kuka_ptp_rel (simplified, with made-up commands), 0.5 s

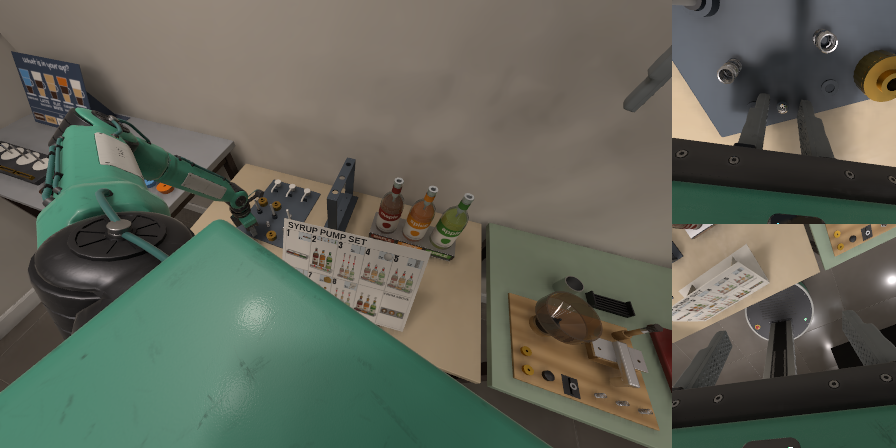R joints 136 33 -102 99 -50 98 -115, 486 -124 710, 0 0 -100, 0 -100 0, 110. L joints 64 76 -124 81 94 -30 -10, 363 636 22, 1 -1 -100, -25 -97 1, 28. Torso joints 770. Base. Head 35 54. Camera 114 44 830, 47 33 -82, 57 -82 0

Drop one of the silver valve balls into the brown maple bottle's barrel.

R: PTP_REL {A1 0.02, A2 0.03, A3 0.00, A4 0.06, A5 0.00, A6 -0.02, A7 0.03}
L: PTP_REL {A1 0.01, A2 0.02, A3 0.03, A4 -0.06, A5 0.08, A6 -0.14, A7 -0.09}
L: GRIP(0.3)
